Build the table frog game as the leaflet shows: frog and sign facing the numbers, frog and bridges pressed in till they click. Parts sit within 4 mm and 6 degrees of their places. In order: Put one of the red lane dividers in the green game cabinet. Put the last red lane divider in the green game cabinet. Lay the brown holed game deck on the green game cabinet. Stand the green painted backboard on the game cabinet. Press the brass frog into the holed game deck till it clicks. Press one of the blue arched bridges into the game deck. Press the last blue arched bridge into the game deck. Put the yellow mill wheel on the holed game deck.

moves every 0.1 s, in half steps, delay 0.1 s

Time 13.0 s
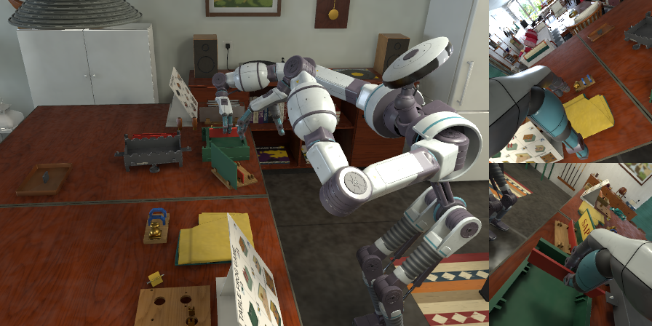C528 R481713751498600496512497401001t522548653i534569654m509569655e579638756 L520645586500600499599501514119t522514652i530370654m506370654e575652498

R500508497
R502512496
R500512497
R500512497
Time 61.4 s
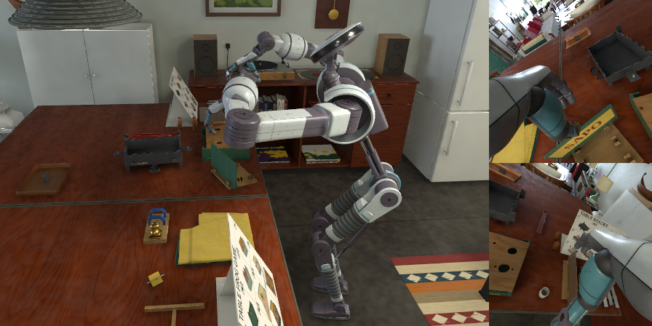C528 R504668828498600498402499522119t522470642i530646643m506647644e634646864 L476688686500600500594500534041t522475653i533413654m509413654e501641581

R522474547503506497500e507518499 L513552475498484501500t501482497i499508499m500508498e516406494
R515480532 L510542475498486501500t500499500i500499500m500499500e512438495
R510496515 L511546480499490498500
R500494503502502499500 L504528489500492500500
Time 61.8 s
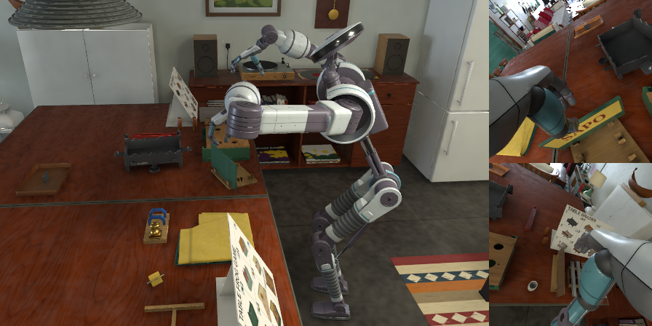C528 R509662839499600499404500526119t522470642i530646643m506647644e636652864 L479699681499600500590501544027t522465652i533417654m509417653e503631580

L502528490
R498500501502500499500 L502520493500496500500t500501500
L503510497
hold
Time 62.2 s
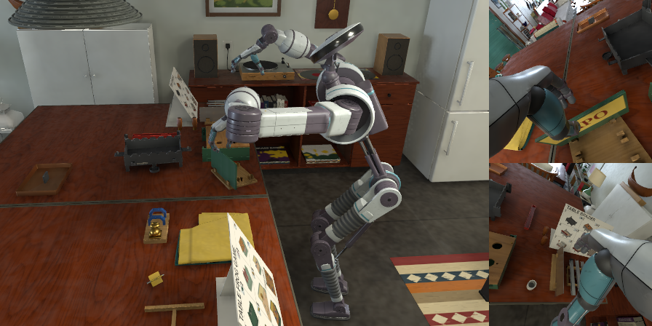C528 R509661839500600500404500527119t522470642i530646643m506647644e636652864 L479704679499600500588500548040t521472653i533412654m509412654e503634579

hold
R499500498
hold
hold
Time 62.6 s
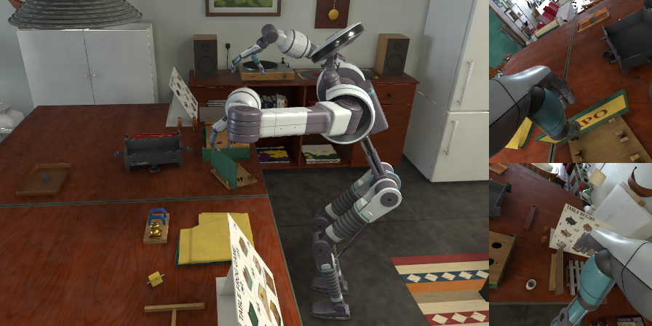C528 R509661840500600500404500527119t522470642i530646643m506647644e636651864 L480704679499600500587501549040t521473653i533412654m509412654e503635579

hold
R500500500
hold
R499500498
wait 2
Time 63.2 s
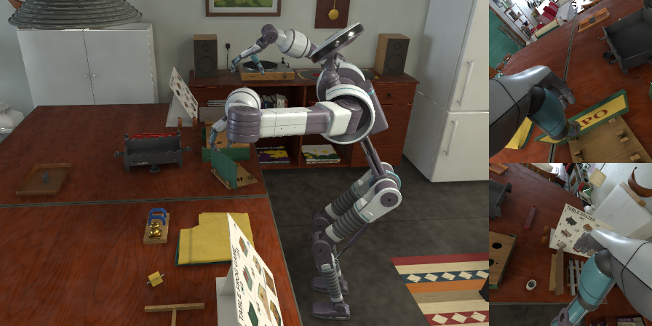C528 R509661839500600500404500527119t522470642i530646643m506647644e636651864 L480704679499600500587500548040t521473653i533412654m509412654e503635579

L499510498t500496500i500504500m500504500
L500524497
L502538496t500496500i500505500m500504500
L500542497t500497500i500504500m500504500e497518500
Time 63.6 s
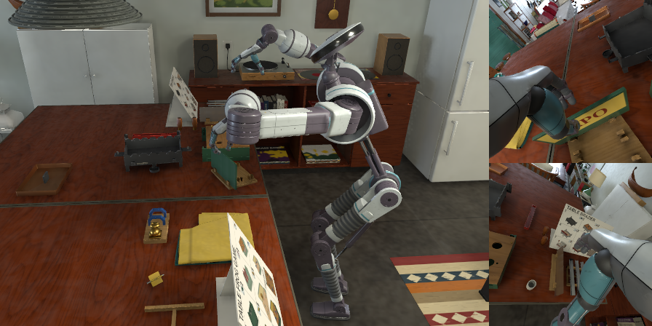C528 R509661839500600500404500527119t522470642i530646643m506647644e636651864 L480707679500600500587500548034t522469653i533415654m509415654e503636579

L499540498t500497500i500504500m500504500e497514503
L500534500t500497500i500505500m500504500
L500522500502500499500t500496500i500505500m500504500
L500508500i500505500m500504500
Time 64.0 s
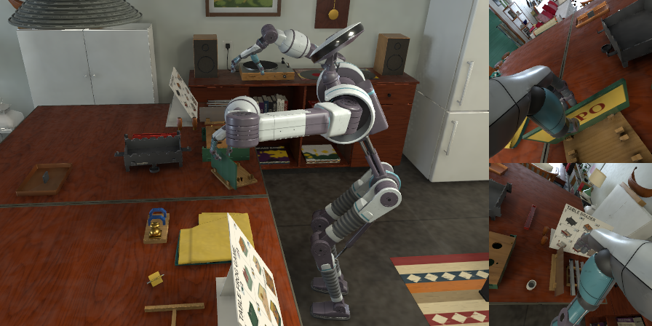C528 R509661839500600500404500527119t522470642i530646643m506647644e636651864 L480715678500600500587500548025t522466653i533421655m509420654e502640579

L500500500500500500500t500496500i500505500m500504500
Lt499496500i500505500m500505500
Li500505500m500505500
Lt500496500i500505500m500505500
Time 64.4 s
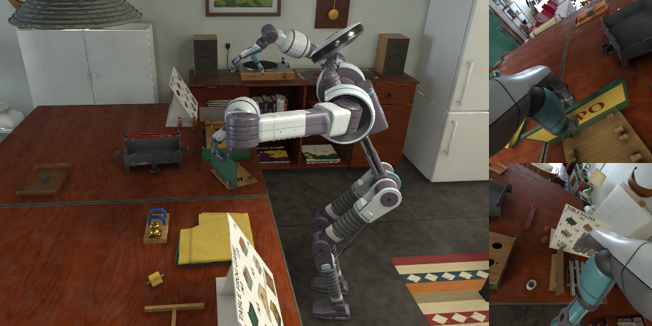C528 R509661839500600500404500527119t522470642i530646643m506647644e636651864 L480715678500600500588500548015t521461653i533427655m509426654e502640579

Lt500496500i500505500m500505500
Lt500496500i500505500m500505500
Lt500496500i500505500m500505500
Lt500501500i500500499m500505500
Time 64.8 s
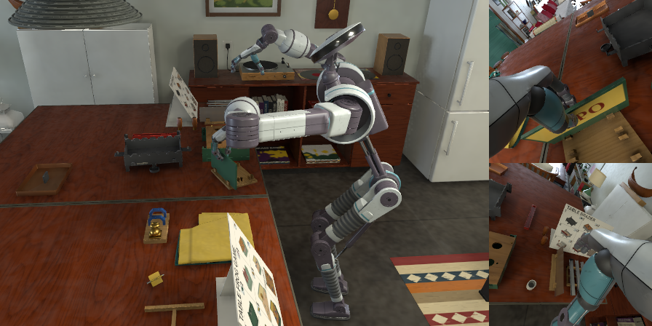C528 R509661839500600500404500527119t522470642i530646643m506647644e636651864 L480715679500600500588500548006t521458653i534432655m509431655e502640579

Lt501492497i499504498m500502498
Lt502481494i498508496m500505496
Lt503472490i497512495m499509494
Lt503475491
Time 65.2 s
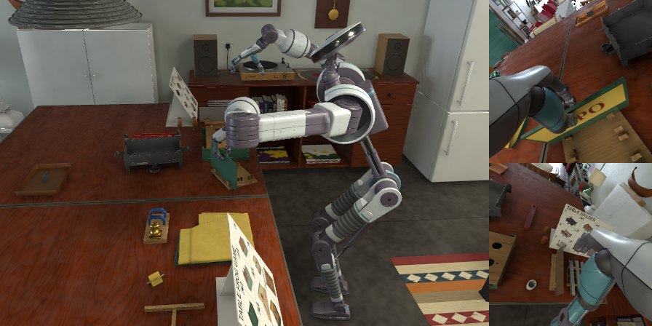C528 R509661839500600500404500527119t522470642i530646643m506647644e636651864 L480715679500600500588500548004t522457653i534433654m509433654e502640579

Lt504476491i497513495m499511494
hold
hold
Lm498511495
hold
Lt503476491
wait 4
L500486500
L500472500
